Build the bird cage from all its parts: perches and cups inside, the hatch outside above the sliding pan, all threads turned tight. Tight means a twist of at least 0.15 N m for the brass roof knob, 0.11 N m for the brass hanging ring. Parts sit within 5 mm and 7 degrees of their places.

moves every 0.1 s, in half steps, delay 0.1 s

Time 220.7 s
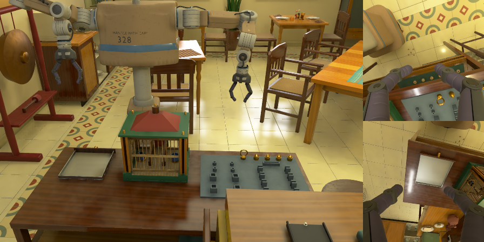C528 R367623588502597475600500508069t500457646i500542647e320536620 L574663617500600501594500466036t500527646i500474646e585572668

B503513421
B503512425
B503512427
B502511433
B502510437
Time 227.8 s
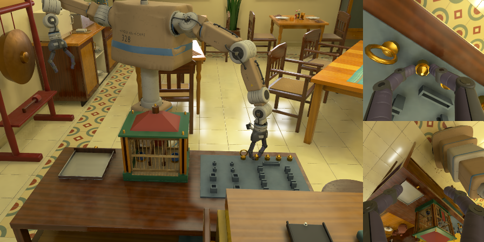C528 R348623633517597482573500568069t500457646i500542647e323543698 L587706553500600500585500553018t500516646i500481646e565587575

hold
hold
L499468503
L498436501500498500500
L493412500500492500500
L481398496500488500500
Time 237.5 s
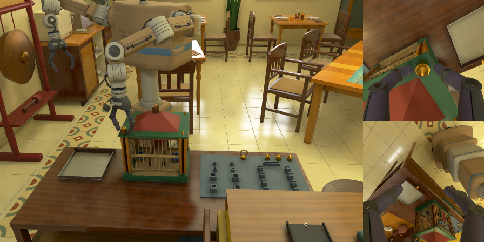C528 R347623634517597482573500568069t500457646i500542647e323543699 L440650521500600500408500540035t500526646i500474647e479561556

L507498503500390500500
L505498504500388500500e490512504
L505498504500390500500
L505496504500388500500e493500504
L505498504500390500500
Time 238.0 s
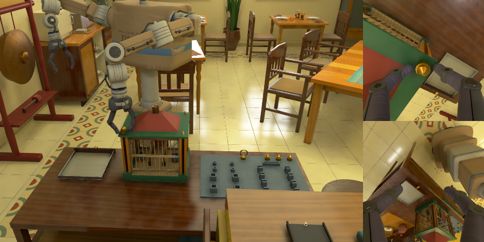C528 R347623634517597482573500568069t500457646i500542647e323543699 L440650521500600500418500442034t500526646i500475647e479565556

L505498504500388500500e493500504
L506500506500388500500
L507496503500390500500e493502504
L507498503500388500500e492502505
L505498504500390500500e492500505
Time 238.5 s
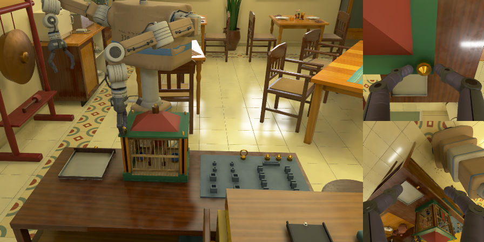C528 R347623634517597482573500568069t500457646i500542647e323542699 L440650521500600500508500400034t500525646i500475647e479564556

L505498504500388500500
L505496504500388500500e493504507
L505498504500390500500e493500504
L505498504500388500500
L505496504500390500500e489504505
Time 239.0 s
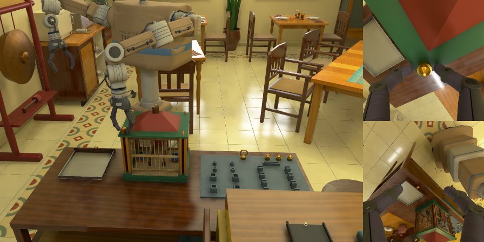C528 R347623634517597482573500568069t500457646i500542647e323543699 L440650521500600500590500457034t500525646i500475647e479564556

L508500505500388500500e495500503
L505498504500388500500e492500505
L505498504500386500500
L504496502500386500500e490502504
L507498503500388500500
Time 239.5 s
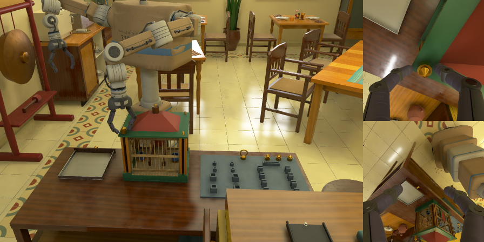C528 R347623634517597482573500568069t500457646i500542647e323543699 L440650521500600500584500555034t500525646i500475647e478565556

L508498505500392500500t500494500i500505500e494504502
L507498503498412501500
L505498504498436501500t500494500i500505500
L505498504500466500500t500494500i500505500
Lt500494500i500505500
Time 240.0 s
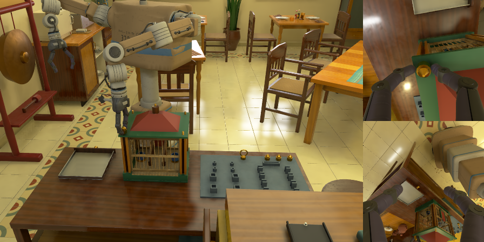C528 R347623634517597482573500568069t500457646i500542647e323543699 L440650521500600500512500599024t500520646i500479647e478565556

L505498504t500499499i500505500
Lt500496498i500504498
Lt500492497i500510496
Lt500487496i500515494
L508498505t500487495i500516494
L510498505
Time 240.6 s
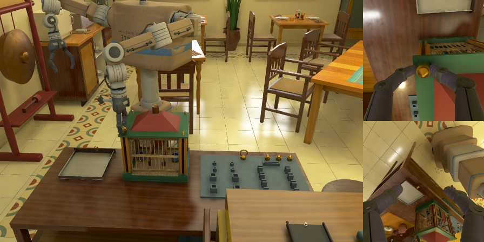C528 R347623634517597482573500568069t500457646i500542647e323543699 L440650521500600500507500600018t500517646i500482646e478566556

L510498505
hold
hold
L508498505500522500500
L508498505500550500500
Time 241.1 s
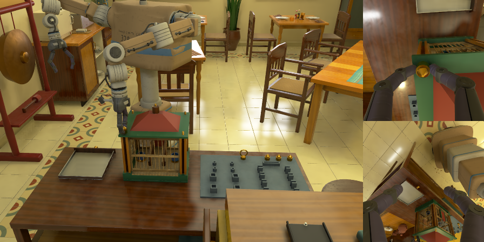C528 R347623634517597482573500568069t500457646i500542647e323543699 L440650521500600500507500600018t500516646i500482646e479565556

L508498505500578500500
L505498504501600502500
L507498503501608502500
L507498503500608500500e495480503
L504498502500610500500
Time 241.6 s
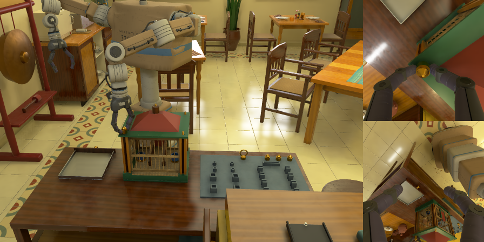C528 R347623634517597482573500568069t500457646i500542647e323543699 L441650521500600500573500569018t500516646i500482646e480562555

L504498502500612500500e492496503
L504498502500610500500e490510504
L504498502500612500500
L504498502500612500500e492504503
L505498504500608500500e494510502
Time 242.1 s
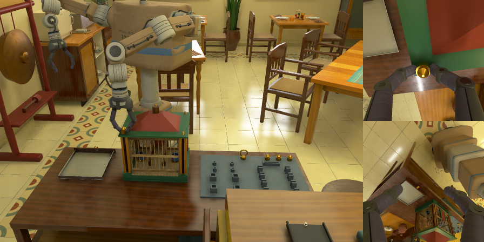C528 R347623634517597482573500568069t500457646i500542647e323543699 L441650521500600500596500472018t500516646i500482646e480560556

L505498504500610500500
L505498504500610500500e492502505
L503498505500610500500e492506503
L505498504500610500500e492508503
L505498504500610500500
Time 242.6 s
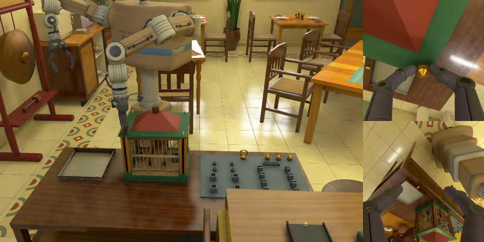C528 R347623634517597482573500568069t500457646i500542647e323543699 L441650521500600500527500404018t500517646i500482646e480560556

L505498504500612500500e492508503
L505498504500610500500
L505498504500608500500e494506502
L505498504500610500500
L505498504500612500500e494508502
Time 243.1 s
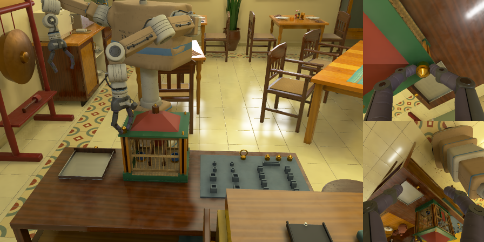C528 R347623634517597482573500568069t500457646i500542647e323543699 L441650521500600500432500427018t500517646i500482646e480560556

L507498503500612500500
L507498503501612502500e493508504
L507498503500614500500
L507498503500606500500t500491497i500513495e492508503
L505498504500586500500t500497499i500504499
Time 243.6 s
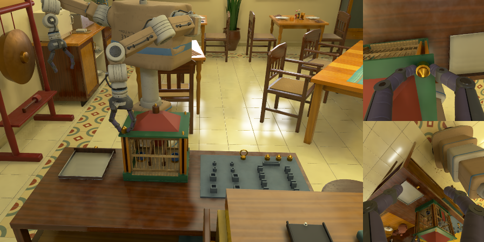C528 R347623634517597482573500568069t500457646i500542647e323542699 L441650521500600500403500523018t500517646i500482646e480559556

L505498504500564500500t500501500i500499500
L506498501500534500500t500503500i500497500
L506498501500508500500t500505500i500495500
L504498502500478500500t500508500i500493500
L504498502500452500500i500496500
